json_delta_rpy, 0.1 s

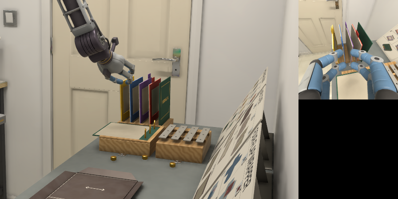R 643 -428 1042, 82 -19 -54, -17 -98 8, 16, tips 18 -19 145, 18 13 144, -18 13 144, -18 -13 144. Camera -889 -939 1304, 94 26 -21, 27 -96 4

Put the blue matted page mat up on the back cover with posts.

{"arm": {"position": {"x": 6.6, "y": 0.5, "z": -3.8}, "rotation": {"roll": 0.9, "pitch": 0.2, "yaw": 2.7}, "grip": 0.09, "thumb": {"thumb_x": 0.0, "thumb_y": -7.8, "thumb_z": 3.4}, "index": {"index_x": 0.0, "index_y": 15.6, "index_z": 5.7}, "middle": {"middle_x": 0.0, "middle_y": 15.6, "middle_z": 5.7}, "ring": {"ring_x": 0.0, "ring_y": -15.6, "ring_z": 5.7}}}
